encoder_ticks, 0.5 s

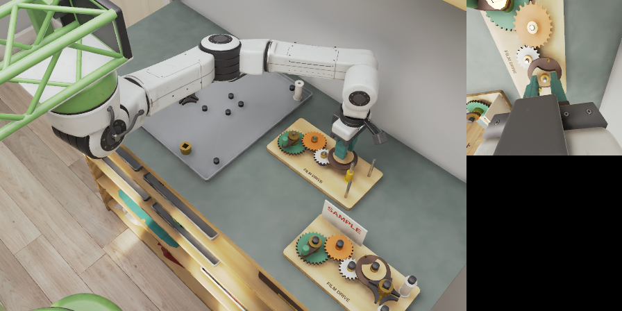R joints -10 75 81 71 -73 -93 -150, 832 -276 899, 0 0 -100, 100 0 0, 26. Torso joints 405. Base. Camera 87 -632 1916, 42 43 -80, 70 -71 -2
1939,2903,2972,2855,1215,988,341,26,405,0,0,2048

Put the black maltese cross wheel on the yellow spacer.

1784,2929,2984,3023,1173,946,482,26,406,0,0,2048
